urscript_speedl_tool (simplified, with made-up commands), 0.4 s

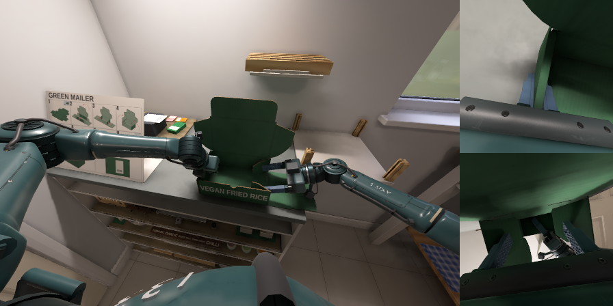R 124 417 366, -92 35 17, -18 1 -98, 90. L -84 439 424, 10 87 48, 98 0 -20, 9. Base. Head 12 40. Camera 461, 0 64 77, 100 0 0

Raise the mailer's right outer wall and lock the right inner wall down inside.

right: speedl(in_tool([-0.009, 0.008, -0.201, -0.13, 0.42, -0.78]), a=5)
right: rq_move(117)
left: speedl(in_tool([0.000, 0.000, 0.000, 0.00, 0.00, 0.00]), a=5)
left: rq_move(240)
set_base([0.000, 0.000, 0.000])
set_head([0.00, 0.00])
